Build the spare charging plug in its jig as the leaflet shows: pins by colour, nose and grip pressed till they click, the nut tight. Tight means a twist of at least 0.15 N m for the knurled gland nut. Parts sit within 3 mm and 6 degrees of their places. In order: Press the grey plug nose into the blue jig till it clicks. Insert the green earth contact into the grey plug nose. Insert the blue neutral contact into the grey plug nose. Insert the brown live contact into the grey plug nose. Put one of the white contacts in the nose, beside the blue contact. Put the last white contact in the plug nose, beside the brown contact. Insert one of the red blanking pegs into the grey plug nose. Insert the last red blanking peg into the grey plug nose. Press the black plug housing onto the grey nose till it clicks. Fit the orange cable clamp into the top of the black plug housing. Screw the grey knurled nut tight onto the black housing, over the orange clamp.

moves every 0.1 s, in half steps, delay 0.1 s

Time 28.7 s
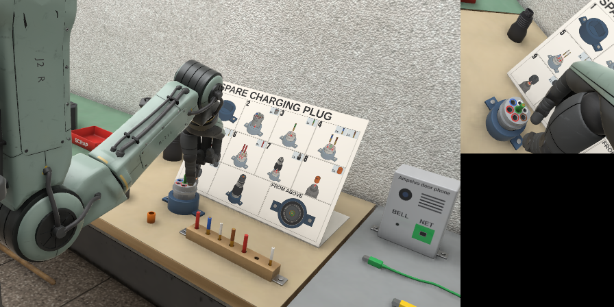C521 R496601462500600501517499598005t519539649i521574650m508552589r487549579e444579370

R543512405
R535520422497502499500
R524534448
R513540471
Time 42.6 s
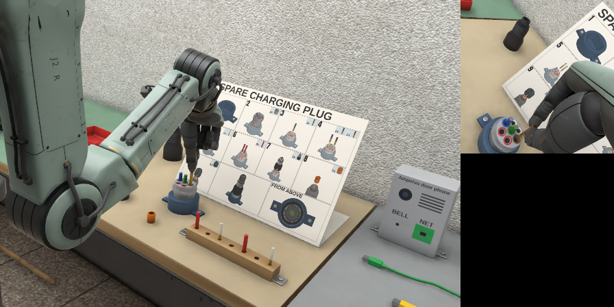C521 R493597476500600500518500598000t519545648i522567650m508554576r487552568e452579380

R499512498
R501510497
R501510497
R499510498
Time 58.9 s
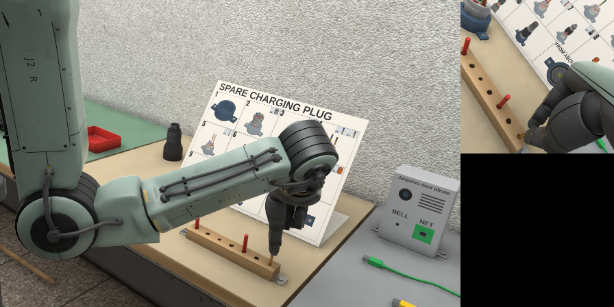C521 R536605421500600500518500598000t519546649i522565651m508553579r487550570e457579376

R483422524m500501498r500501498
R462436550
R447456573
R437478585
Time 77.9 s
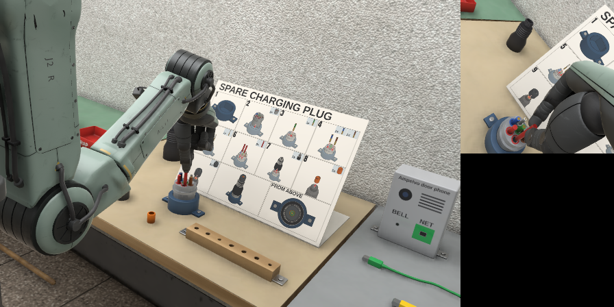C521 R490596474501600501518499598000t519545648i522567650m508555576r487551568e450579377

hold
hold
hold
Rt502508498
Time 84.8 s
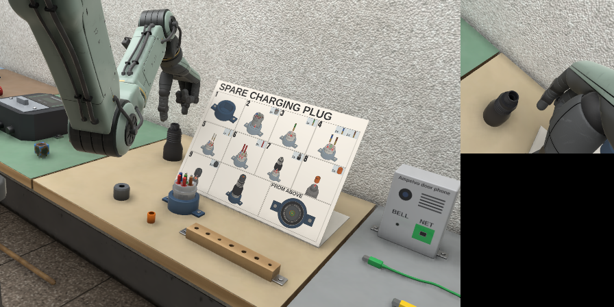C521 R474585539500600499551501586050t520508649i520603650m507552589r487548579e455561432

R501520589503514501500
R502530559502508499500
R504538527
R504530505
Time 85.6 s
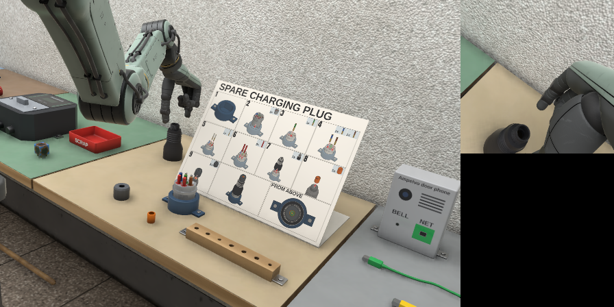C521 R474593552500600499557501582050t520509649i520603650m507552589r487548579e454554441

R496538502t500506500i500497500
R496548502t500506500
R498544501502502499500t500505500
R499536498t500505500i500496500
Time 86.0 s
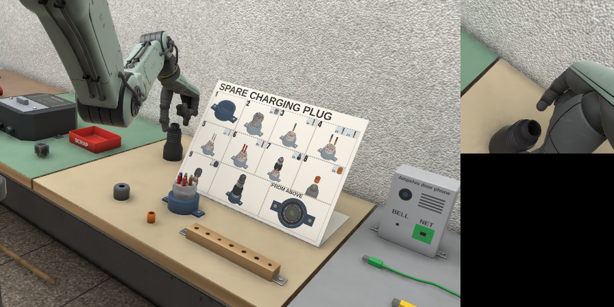C521 R474602553500600500557500582043t519514649i520600650m507552589r487548579e454555440

R500524500i500496500
R500512500t500504500i500496500
Rt500504500i500496500
Ri500495500
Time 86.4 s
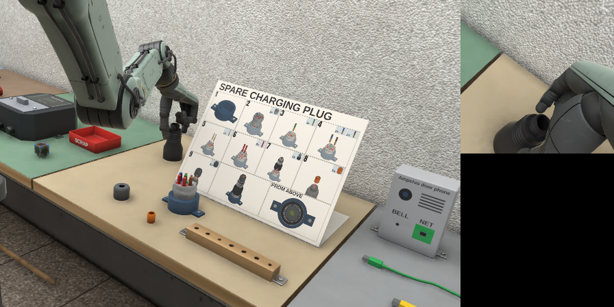C521 R474605553500600501558499582036t519519649i520596650m507552589r487548579e453556439

Rt500503500i500495500
Rt500503500i499495500
Rt500503500i499494500
Rt500503500i500494500
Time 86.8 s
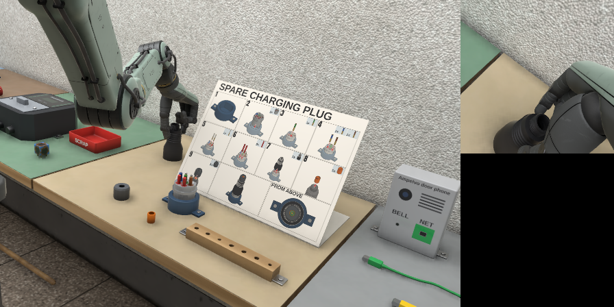C521 R474605553500600501558499582030t519522649i519590650m508552589r487548579e453556439

Rt500504500i500493500
Rt500504500i500493500
Rt500504500i500493500
Rt500504500i501493500
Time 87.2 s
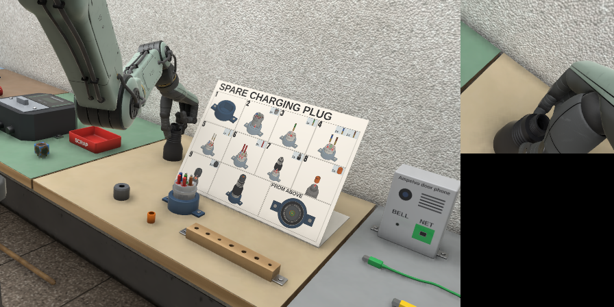C521 R474605553500600501558499582023t519526649i520584651m508552589r487548579e453556439

Rt501507499i502490498
Rt502524494i504475492m500500497r500501497
Rt504539487i507462484m500500496r500500496
R500496500t504544484i507459482
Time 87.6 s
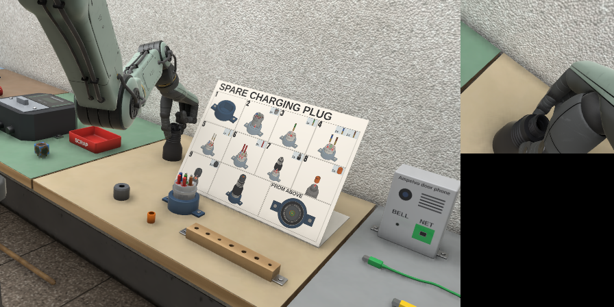C521 R474605553500600501558499582020t519527649i520580650m508552587r487549577e453556439

R499478498t505545483i508458481m500500496r500500497
R498458492t505542485i508461483m500500496r500500497
R497448466t504534489i505467487r500500497
R496446437t503527492i504474491m500500496r500501497
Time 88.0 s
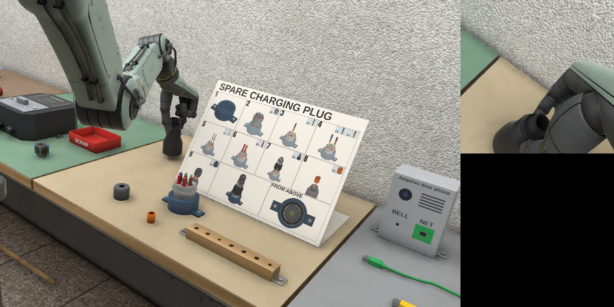C521 R473598550500600501558499582019t519528649i520580650m508552582r487549573e453558437

R497454417i505473491r500501497
R498462405498498501500t504534489i506467488m500500496r500501497
R500468400t505539487i507463485m500500497r500501497
R504468400t506542484i507460482m500501497
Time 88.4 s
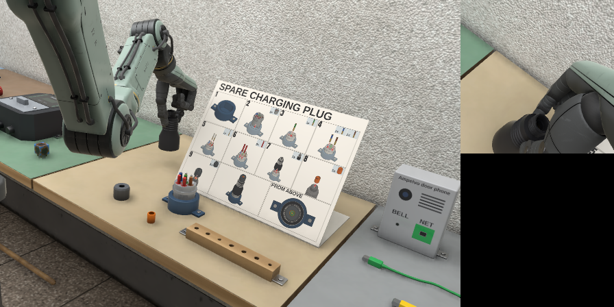C521 R473589530500600502557499582019t519528648i520580650m508552578r487550569e453567423

R510470397t506544483i508458481r500501498
R517472398m500502499r500502499
R527476397
R535478398
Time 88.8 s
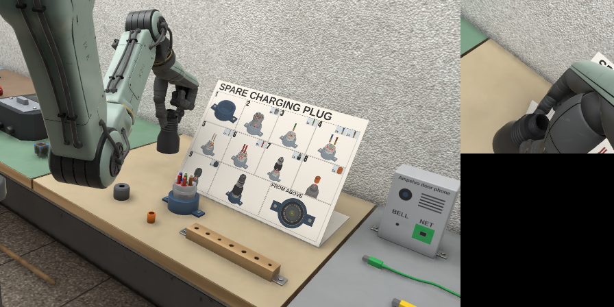C521 R476583507500600502557499582020t519528648i520580650m508554576r487552568e453573408

R541482402
R546484404
R545486411
R542488422
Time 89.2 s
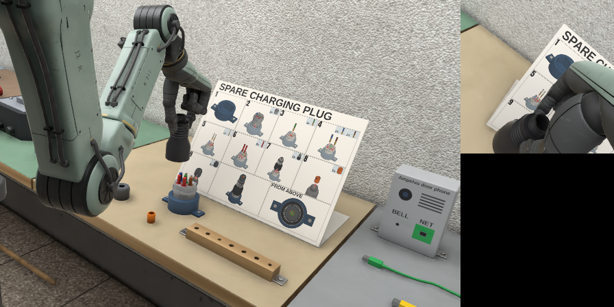C521 R485579487500600501557499582020t519528648i520580650m508554576r487552568e454577395

R531504445
R517518467
R506516486
R501506497498500501500
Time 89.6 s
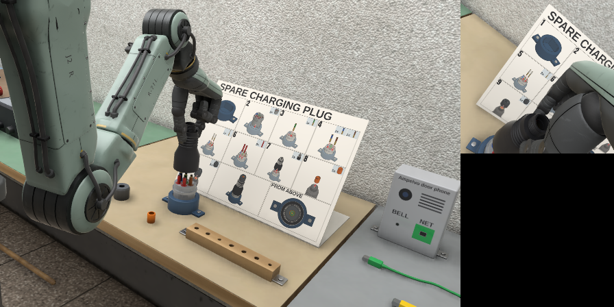C521 R490581478500600501557499582020t519528648i520580650m508554576r487552568e453578388

hold
hold
R502500499
R502504499499500498500
R503508496
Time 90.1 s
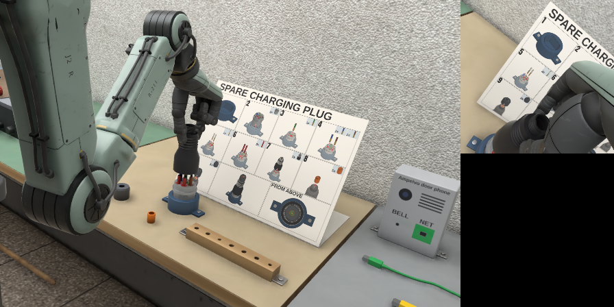C521 R490581478500600500557500582020t519528648i520580650m508554576r487552568e453578388

R503508496
R501510497
R499510498
R500510500
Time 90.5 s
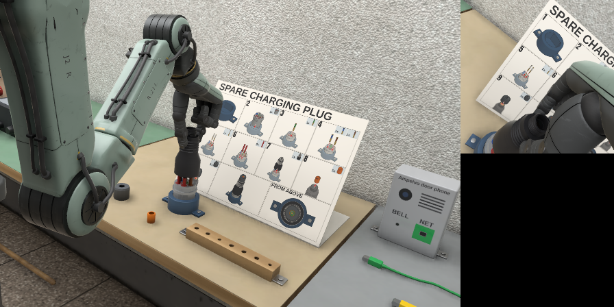C521 R490583477500600500557500582020t519528648i520580650m508554576r487552568e453578386

R500510500
R500510500
R500510500
R500510500
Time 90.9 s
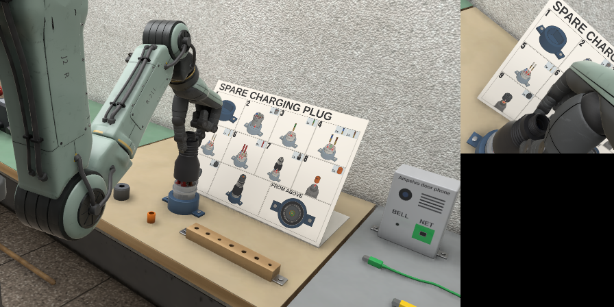C521 R490586477500600500557500582020t519528648i520580650m508554576r487552568e452578385

R500510500
R500510500
R500510500
R500510500
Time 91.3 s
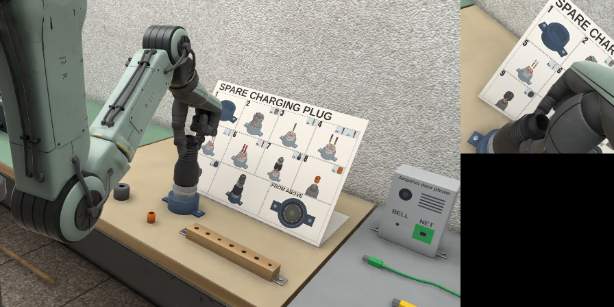C521 R490588478500600500557500582020t519528648i520580650m508554576r487552568e452578383

R500510500
R500510500
R500510500
R500510500
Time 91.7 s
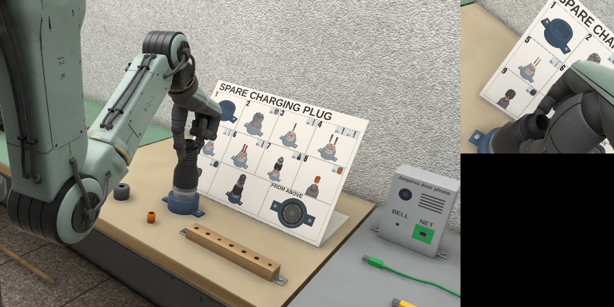C521 R490591478500600500557500582020t519528648i520580650m508554576r487552568e451579382

R500510500
R500510500
R499512498
R502516499
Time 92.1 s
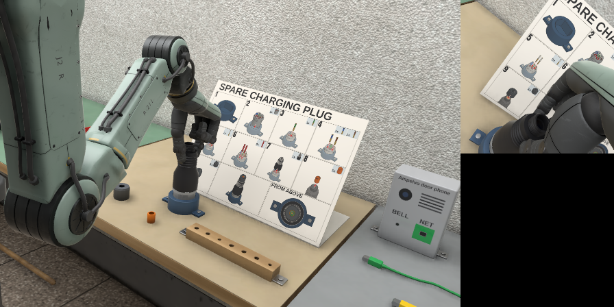C521 R490592478500600500557500582020t519528648i520580650m508554576r487552568e451579381

R502520499
R500524500
R500530500
R502534499
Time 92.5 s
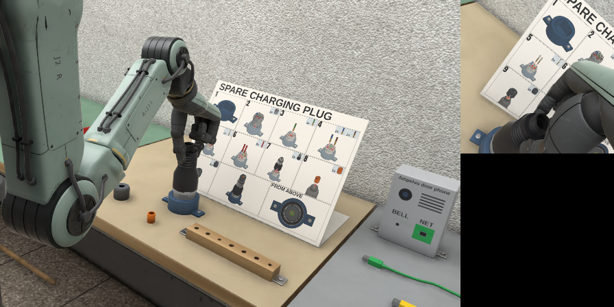C521 R490592478500600501557499582020t519528648i520580650m508554576r487552568e451579380

R502534499
hold
hold
R500526500t503532491i505469489
R500520500t501510498i502491498
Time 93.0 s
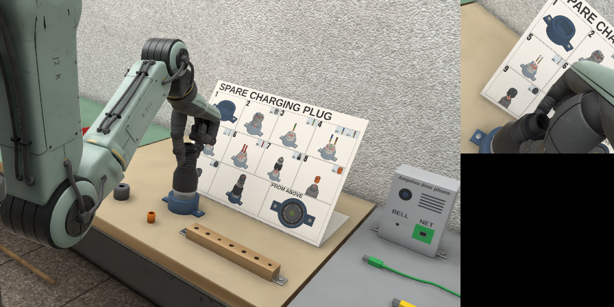C521 R490592478500600501557499582020t519528648i520579650m508554576r487552568e451579380

R500514500t500499500i500501500
R502508499
R501498497i500501500
R499484498t501500500
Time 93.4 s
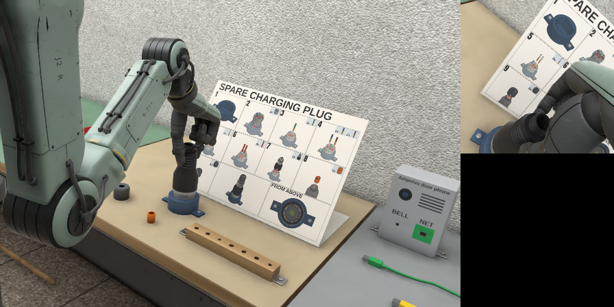C521 R491593478500600500557500582024t519525648i520581650m508554576r487552568e451579381

R500462500t500498500i499503500
R501448497500502500500t500495500i499507500m500499504r500498504
R513458485500510500500t500493500i499511500m500499507r500499506
R524480468500520500500i500509500m500500507r500499506
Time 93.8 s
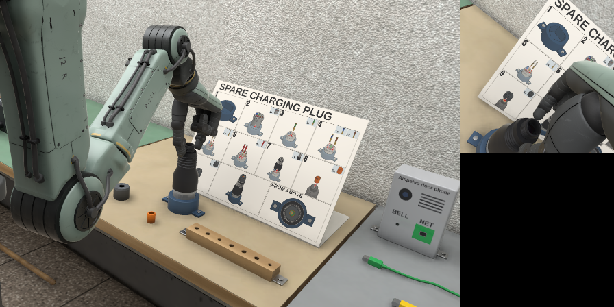C521 R491584477500600500558500581029t519522648i519586650m508554578r487551570e452578385

R530506452500528500500m500500507r500499506
R523530442498532501500t500499500m500499506r500498505
R500544442498534501500m500499505r500498505
R472546447499534498500m500499504
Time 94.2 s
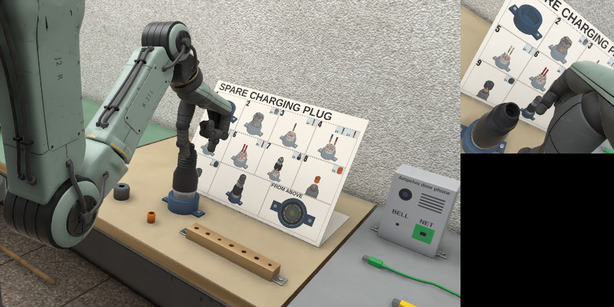C521 R496587466499600500574501567036t519518648i520594650m508553587r487549577e449579375

R448550454499534498500
R437552462498536501500r500500501
R433556477498534501500
R437560493498534501500
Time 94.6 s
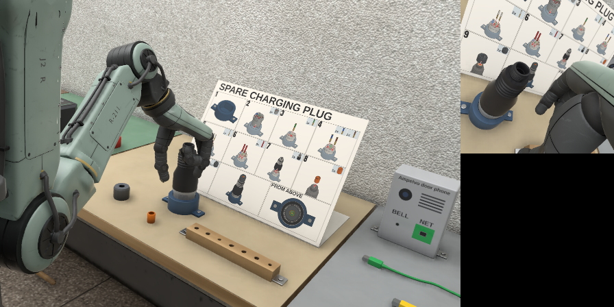C521 R484598456500600500590501544036t519518648i520594650m508552590r487549579e447578362

R449558505498528501500
R465552511499520503500
R481546507499512503500
R492538502
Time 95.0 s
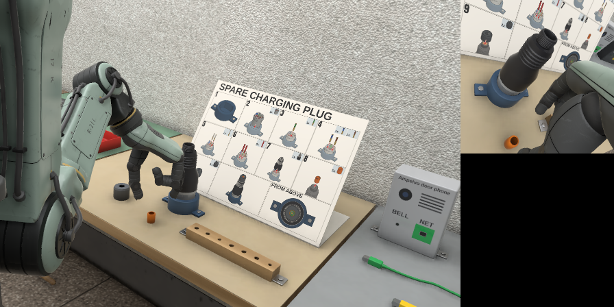C521 R475611457499600499596501527036t519518648i520594650m508552590r487549580e449578363

R497522499
hold
hold
hold
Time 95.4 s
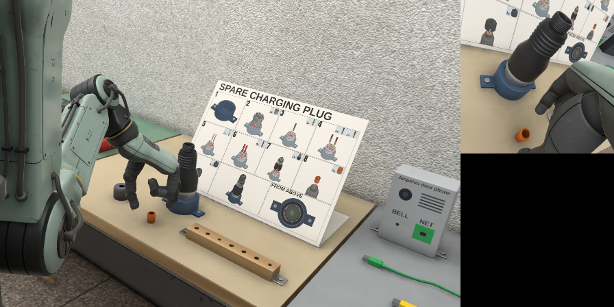C521 R474615457499600499597501526036t519518648i520594650m508552590r487549580e449578362

R498516501502498499500t500503500i500496500
R498530501504498498500t500505500i500495500
R499530498i500495500
R499522498t500504500i500495500
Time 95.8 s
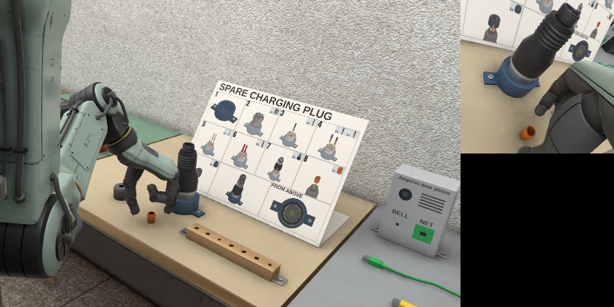C521 R474620457500600500596500527030t519522648i520590650m508552590r487549580e449578360

R498512501t500504500i500495500
Ri500495500
Rt500503500i500495500
Rt500503500i500495500
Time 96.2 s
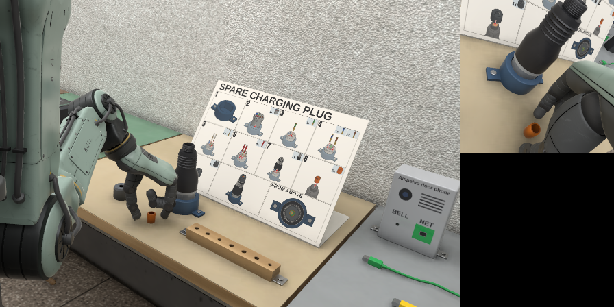C521 R474621457500600500596500527023t519525648i520584650m508552590r487549580e449578360

Rt500504500i500495500
Rt500504500i500494500
Rt500504500i501494500
Rt500504500i501494500
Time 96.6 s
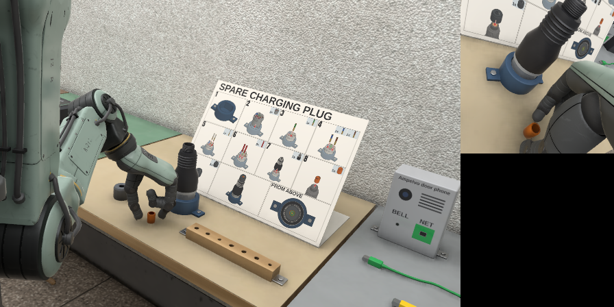C521 R474621457500600500596500527016t519530648i520578650m508552590r487549580e449578360

Rt500504500i501494500
Rt500504500i500495500
Rt500504500i500494500
Rt500504500i501494500
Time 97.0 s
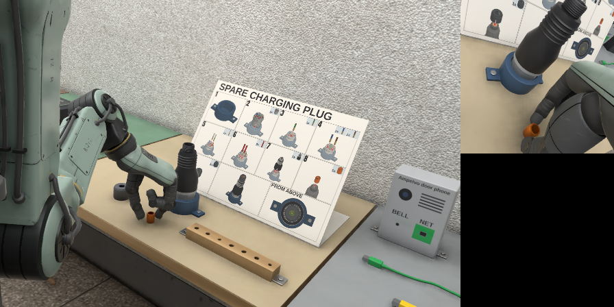C521 R474621457500600500596500527008t520534649i521571650m508552590r487549580e449578360

Rt500504500i501494500
Rt500501500i501497500
Rt500503499i500496498m500500499r500500499
Rt501508498i501492497m500500497r500500497
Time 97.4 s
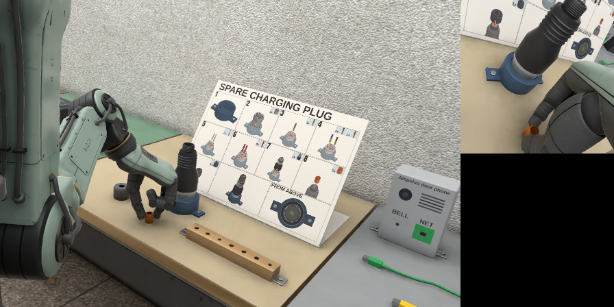C521 R474621457500600500596500527006t520535649i522568651m508552590r487549580e449578360

Rt501511497i501490496m500500496r500500496
Rm500500496
R502496499t501511498i502490497m500500496r500500497
R502480499m500500496r500500497
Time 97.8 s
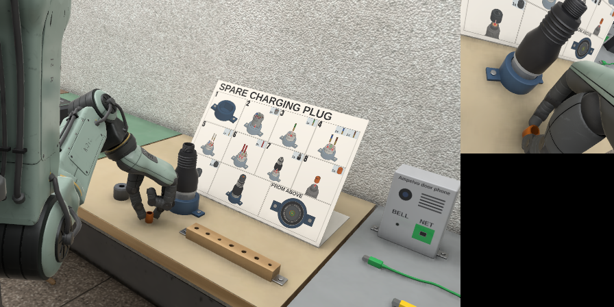C521 R474621457500600500596500527004t520536648i522567650m508552585r487549576e449578360

R503460501m500500496r500500497
R507436505500496500500m500500496r500500497
R513418509499490498500m500500496r500501497
R518408514499484498500
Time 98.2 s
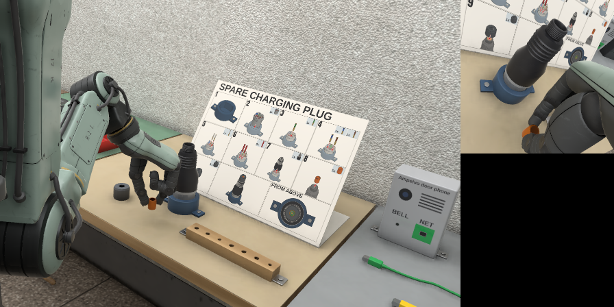C521 R476605459500600500595500532004t520537649i522568651m508552579r487549571e449578363

R522406518500482500500m500500497r500501497
R520404523498484501500
R519404529498486501500m500501498r500501498
R523414542500484500500
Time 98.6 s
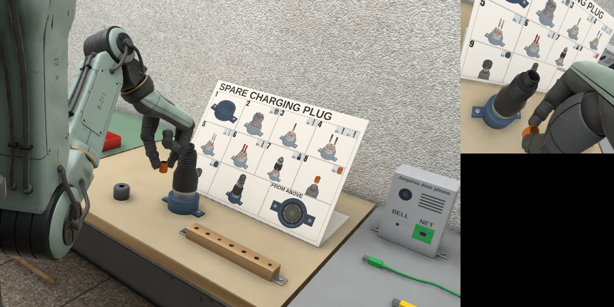C521 R480586463500600500591500542004t520537649i522568651m508553577r487550569e449579376

R533430553499482498500m500501499r500502499
R540452558499478498500
R543474557500478500500
R531500540500486500500
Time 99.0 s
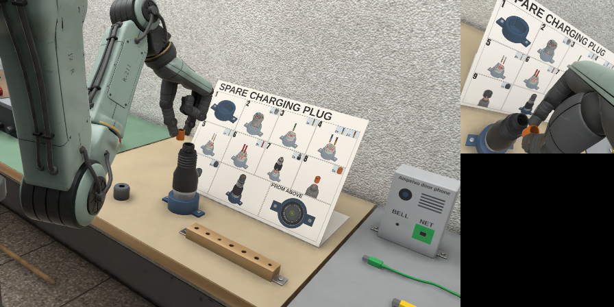C521 R488575475500600499583500556004t520537649i522568651m508554576r487552568e453577394

R517516521
R504514507
R500506500502500499500
hold
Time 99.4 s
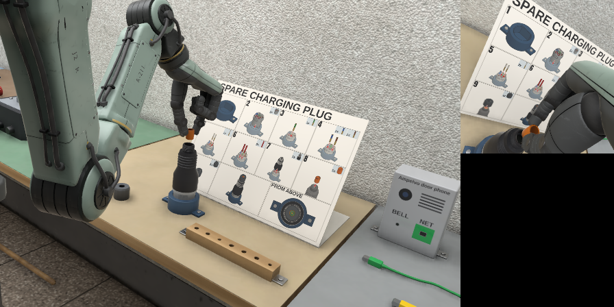C521 R490577478500600500581500558004t520537649i522568651m508554576r487552568e453577394

hold
hold
R498504501
R498510501
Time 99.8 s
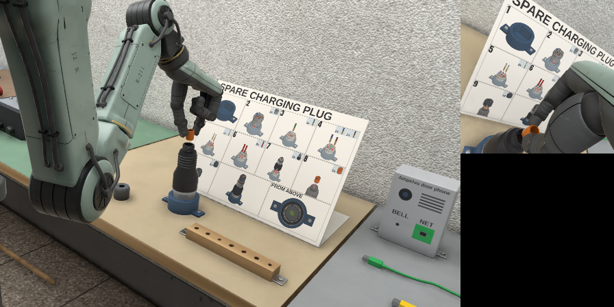C521 R490578478500600500582500558004t520537649i522568651m508554576r487552568e453577394

R499512498
R499512498
R500510500
R500510500t502510497
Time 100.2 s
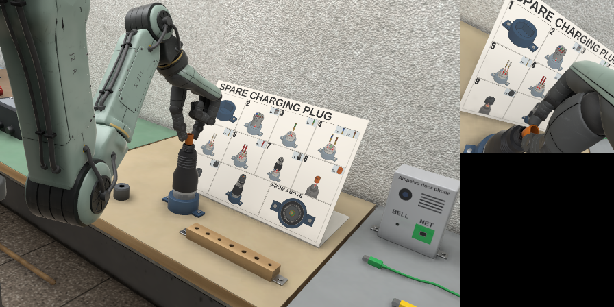C521 R490580478500600500581500558004t520537649i522568651m508554576r487552568e453577392

R500510500
R500510500
R500506500
hold
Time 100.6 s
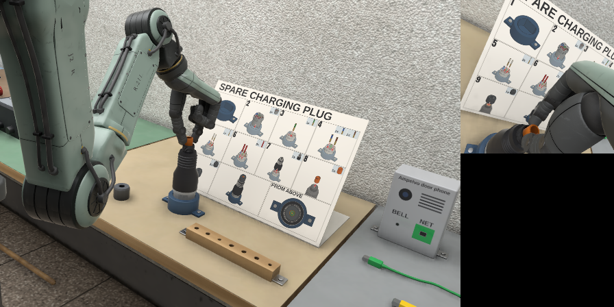C521 R490582478500600500582500558004t520537648i522568651m508554576r487552568e452578391

hold
Rt501505499i501495498
Rt500500501i500499500
Rt500499500i500501500
hold
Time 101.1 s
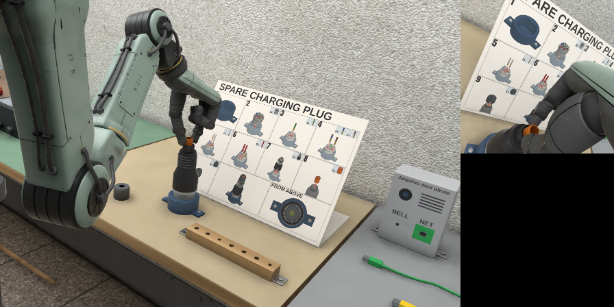C521 R490582478500600500582500558006t520535649i522569651m508554576r487552568e452578390

Rt500499499i500501499
Ri500501500
Rt500495500i499505500m500500501r500500501
Rt500492500i498512500m500500502r500498505
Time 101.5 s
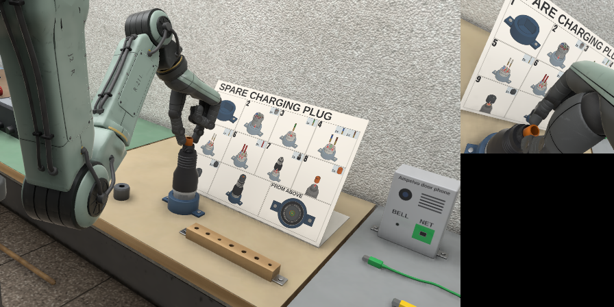C521 R490582478500600500582500558011t520533649i522572651m508554576r487552568e452578390

Rt500490500i498514499m500499508r500497508
Rt500489500i498514499m500499506r500497508
Rt500489500i499512500m500497506r500499506
Rt500489500i499511500m500498505r500500504
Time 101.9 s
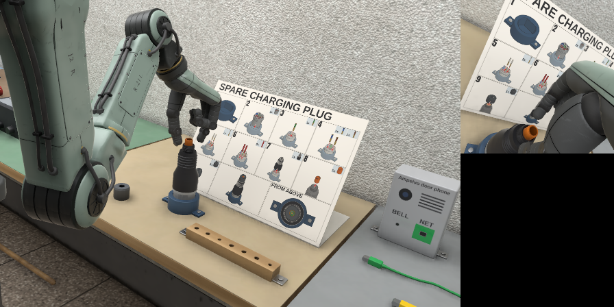C521 R490582478500600500582500558031t520520649i520589650m508551584r487549577e452578390

Rt500489500i500511500m500500506r500500503
Ri500508500
Rt500496500
Rt499500500m500501501
